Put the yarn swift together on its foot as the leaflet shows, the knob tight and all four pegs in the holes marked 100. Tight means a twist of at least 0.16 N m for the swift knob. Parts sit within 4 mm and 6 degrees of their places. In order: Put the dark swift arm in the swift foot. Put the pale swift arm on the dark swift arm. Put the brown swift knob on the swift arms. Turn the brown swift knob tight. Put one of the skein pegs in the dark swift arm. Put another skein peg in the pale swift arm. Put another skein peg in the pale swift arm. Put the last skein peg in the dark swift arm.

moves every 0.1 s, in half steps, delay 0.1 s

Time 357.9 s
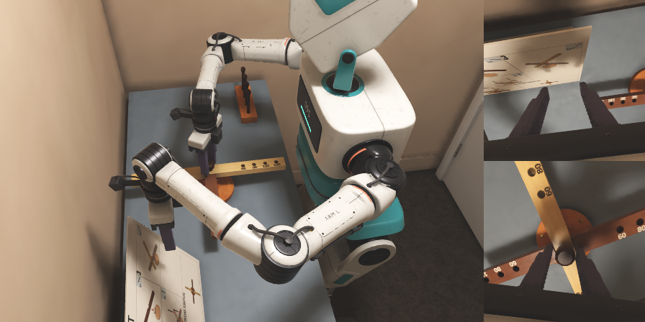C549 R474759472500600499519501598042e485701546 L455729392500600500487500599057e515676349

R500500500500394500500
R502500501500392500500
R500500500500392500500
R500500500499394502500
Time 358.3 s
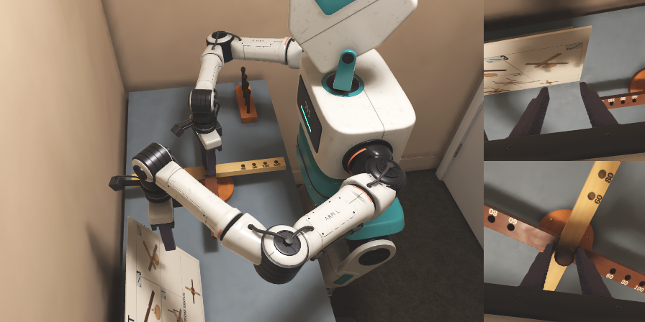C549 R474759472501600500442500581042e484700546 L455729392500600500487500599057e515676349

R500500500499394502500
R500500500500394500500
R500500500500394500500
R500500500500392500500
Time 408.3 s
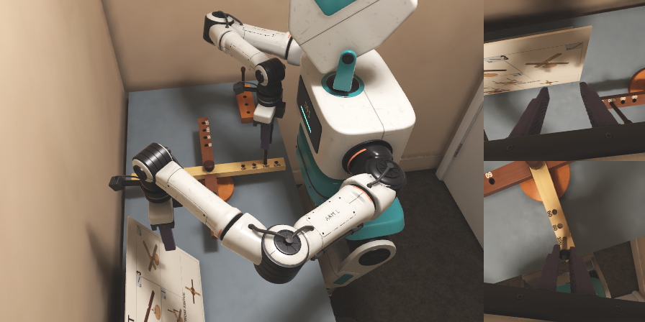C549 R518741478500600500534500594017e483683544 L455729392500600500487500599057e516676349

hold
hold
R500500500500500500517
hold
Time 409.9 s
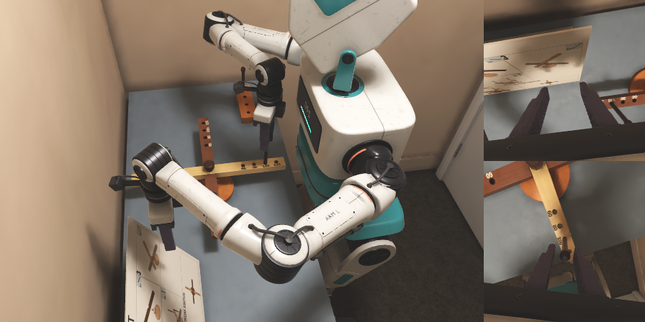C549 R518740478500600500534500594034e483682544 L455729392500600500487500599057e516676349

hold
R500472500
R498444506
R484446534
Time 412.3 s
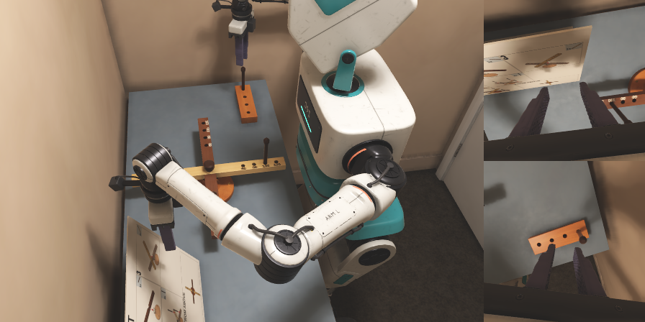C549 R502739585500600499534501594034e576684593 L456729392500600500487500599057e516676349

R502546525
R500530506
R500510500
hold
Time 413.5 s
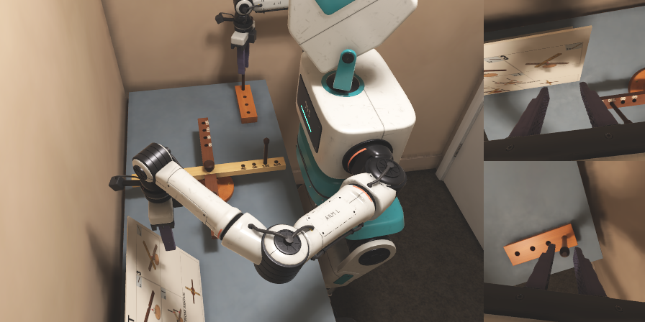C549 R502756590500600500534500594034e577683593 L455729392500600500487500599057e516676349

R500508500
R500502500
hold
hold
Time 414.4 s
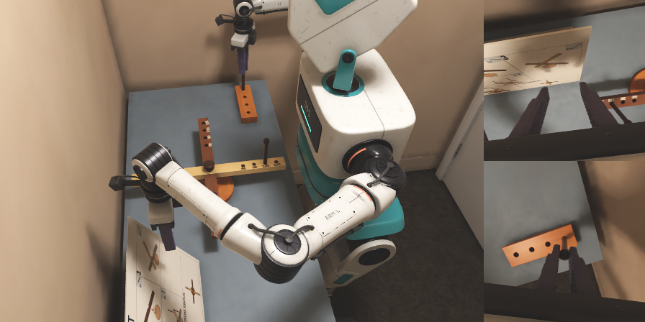C549 R502754590500600500534500594017e577683593 L455729392500600500487500599057e516676349

R500448500e500506500
R500434500e496504502
R500426500e492504504
R498436499e492500504
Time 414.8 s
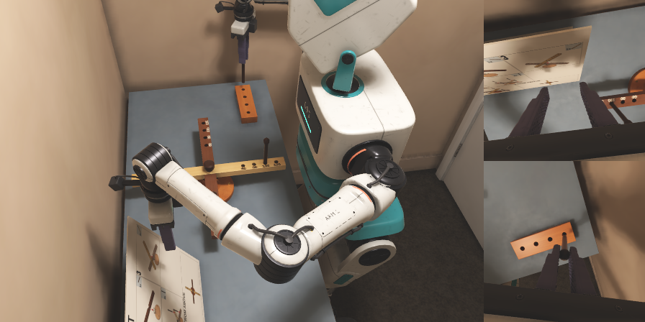C549 R502740590500600500534500594017e577684593 L455728392500600500487500599057e516676349

R500456500e493492502
R500478500e497488500
R500494500500500500500
hold
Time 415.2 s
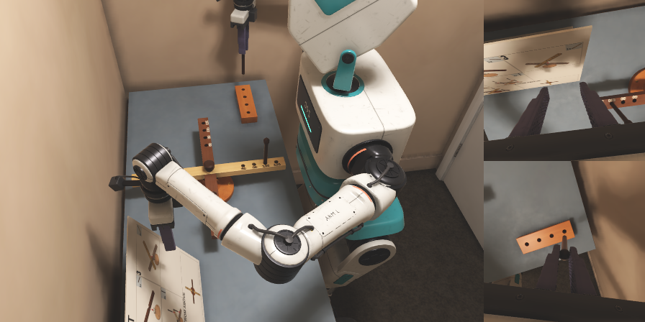C549 R502734590500600500534500594017e576683593 L456729392500600500487500599057e516676349

hold
R486500473
R472496443
R462494418
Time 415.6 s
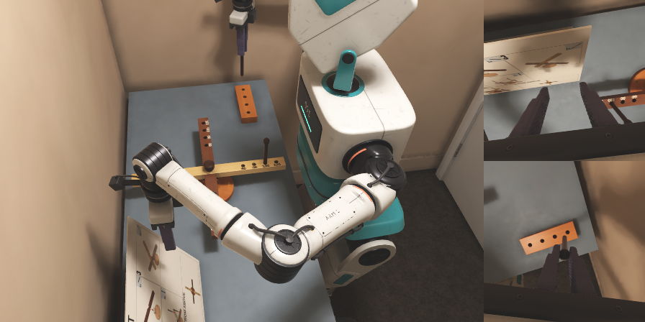C549 R499734584500600500534500594017e572683594 L456729392500600500487500599057e516676349

R456494406
R453494400
R453492398
R454492399
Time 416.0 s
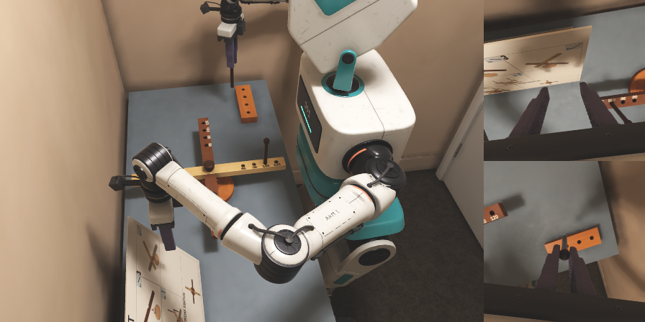C549 R489732562500600500534500594017e554684596 L455729392500600500487500599057e516676349

R455492402
R453494400
R452494399e386514467 Le500500500
R453492400
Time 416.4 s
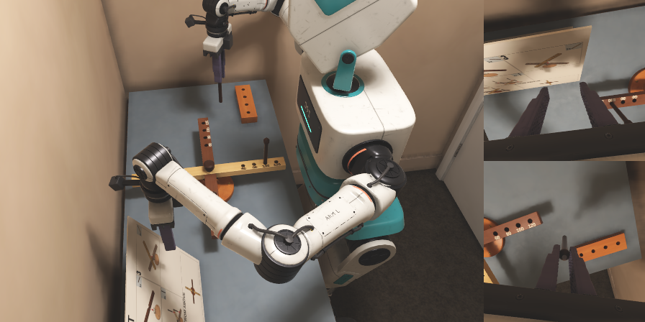C549 R479731540500600500534500594017e528688591 L455729392500600500487500599057e516676349

R453492400
R456494403e406498444 Le500500500
R460498411e425480447 Le500500500
R472516443e462482471
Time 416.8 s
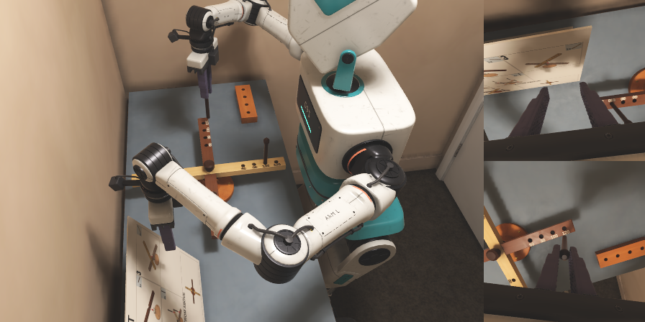C549 R470729519501600501534499594017e507687579 L455729392500600500487500599057e516676349

R489534475e491498492
R497528495e503506503
hold
hold
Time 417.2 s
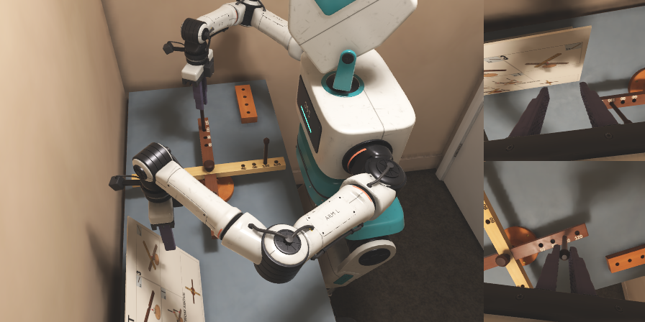C549 R468734516500600500534500594017e506687578 L455729392500600500487500599057e516676349

hold
R502500501
R502504501
R503510500
R503512500
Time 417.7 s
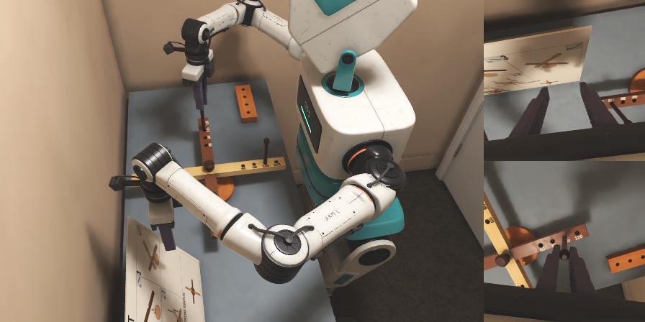C549 R468735516500600500534500594017e506687578 L455729392500600500487500599057e516676349

R502510501
R500510500
R500512500
R500512500
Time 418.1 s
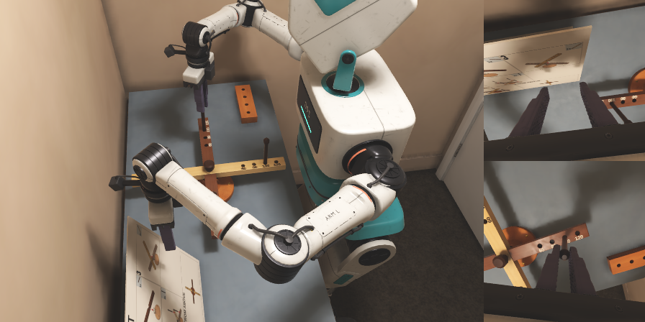C549 R469738516500600500534500594017e507688578 L455729392500600500487500599057e516676349

R500512500
R500512500
R500510500
R500508500
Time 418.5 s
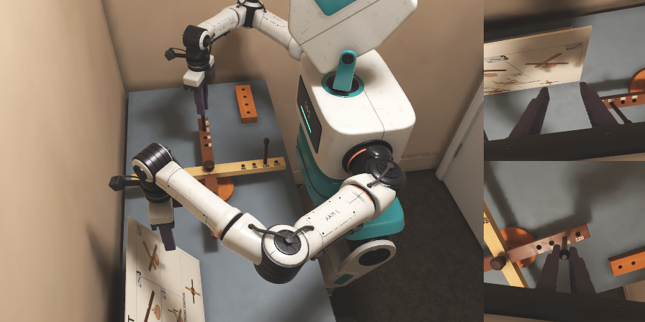C549 R468740516500600500534500594017e507689579 L455729392500600500487500599057e516676349

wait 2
R500500500500500500517
hold
R500498500
hold
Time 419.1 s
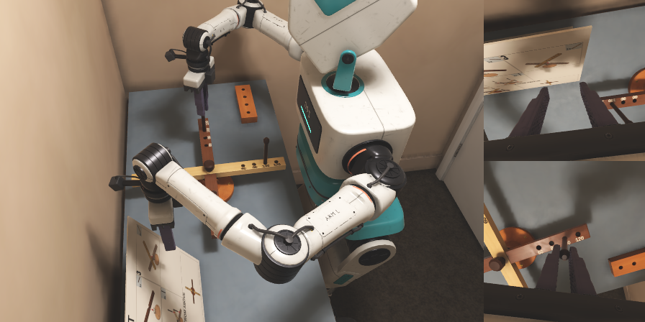C549 R469741516500600500534500594022e507689579 L455729392500600500487500599057e516676349

hold
hold
hold
hold
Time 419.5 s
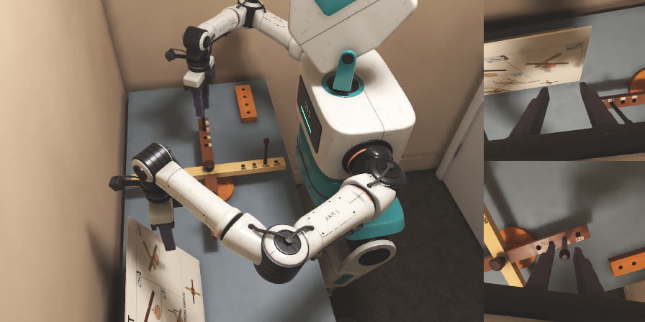C549 R469740516500600500534500594034e507689579 L455729392500600500487500599057e516676349

hold
hold
hold
hold
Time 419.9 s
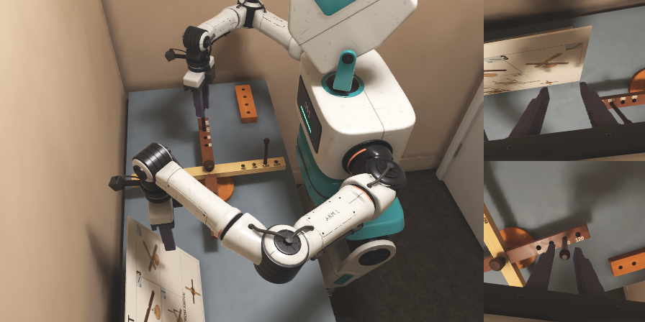C549 R469740516500600500534500594034e507689579 L455729392500600500487500599057e516676349

hold
R500474500
R503446500500500500508
R518428500
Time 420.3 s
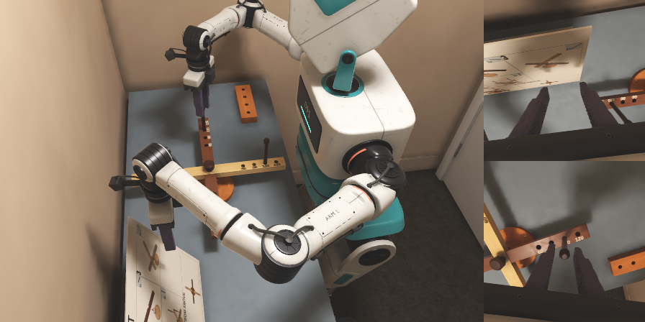C549 R469737516500600500534500594034e506688578 L455729392500600500487500599057e516676349

R540422502500500500520e509462505
R560428503e522452514
R568438503500500500521e526462516
R558454502e516478509
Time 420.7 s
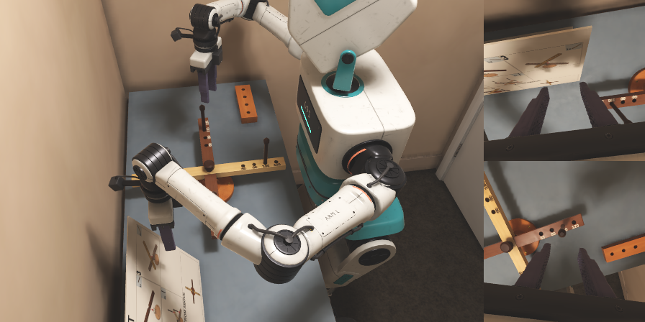C549 R478721517499600500534501594060e510679580 L456729392500600500487500599057e516676349

R543468502e510488506
R523484501e504492501
hold
hold
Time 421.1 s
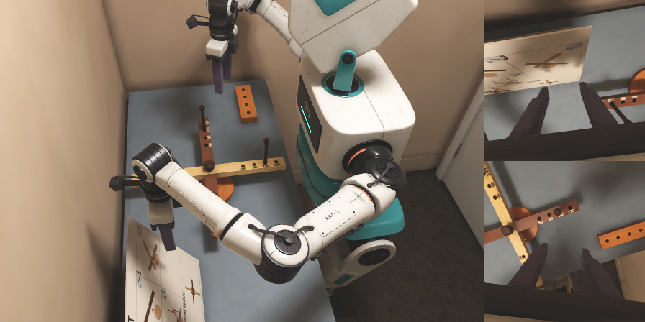C549 R486715517499600500534500594060e512677581 L456729392500600500487500599057e516676349

hold
hold
hold
hold
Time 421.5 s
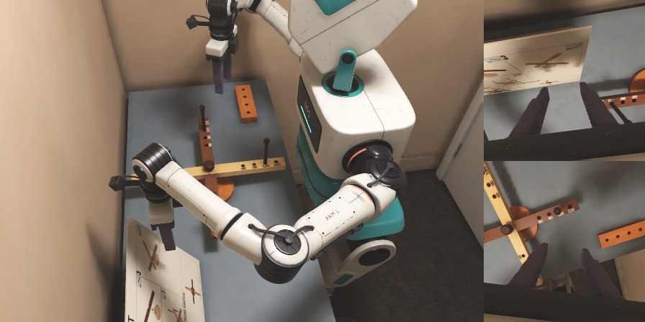C549 R486715517499600500534500594060e511677581 L455729392500600500487500599057e516676349

hold
hold
hold
hold
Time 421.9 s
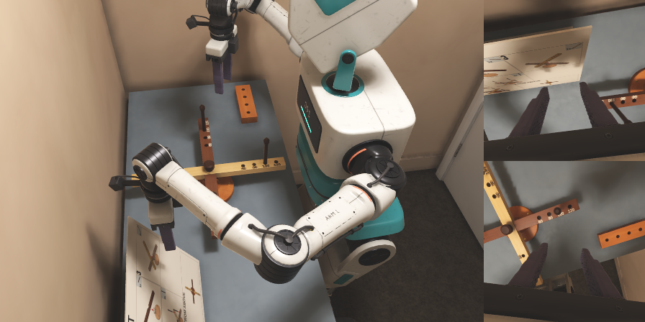C549 R486715517500600500534500594060e511677581 L455729392500600500487500599057e516676349

hold
hold
hold
hold
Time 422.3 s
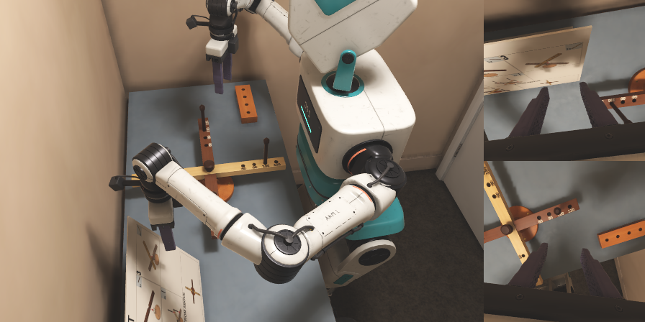C549 R486715517500600500534500594060e511677581 L455729392500600500487500599057e516676349

done
